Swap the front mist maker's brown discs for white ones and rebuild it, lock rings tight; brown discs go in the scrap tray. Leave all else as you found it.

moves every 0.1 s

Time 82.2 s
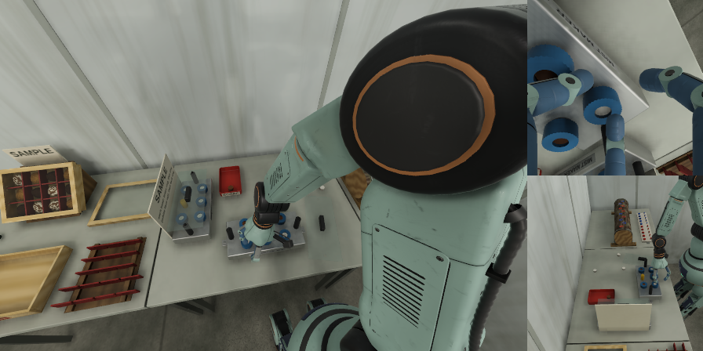C550 R493655301480597489417478450046t500471646i527516646m472516647e531517276

R522501501t500498500
R520501512
R515500521501504498500t500494502
R507499528503511494500t500492503
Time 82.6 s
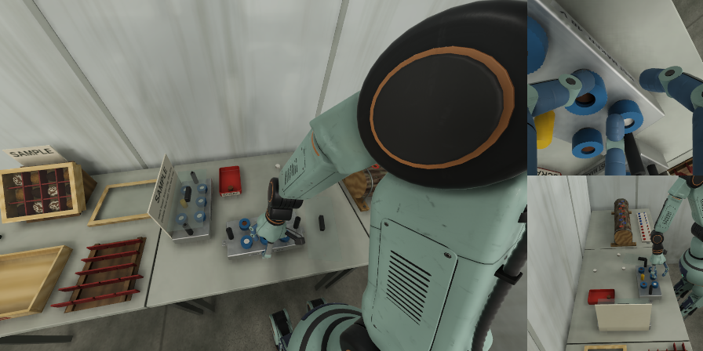C550 R502654306482598490413479454046t500470646i527516646m472516647e534517276

R501503525504517490500t500493502
R500510511504523487500
R500511502504525488500t500499500
R500507500503521491500t500502500
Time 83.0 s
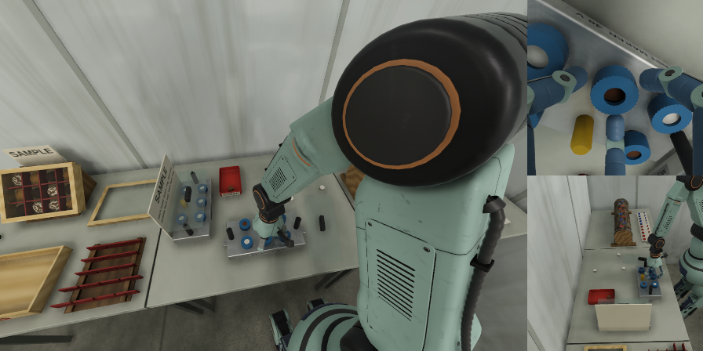C550 R503658310497600499401497485049t500466647i527516646m472516647e531519278

R500504501502515495500t500507500i497497501m505497500
R500502501501506498500
R500500500500490499500t500507499i496497500
R500499499500468500500i497498499m503498499
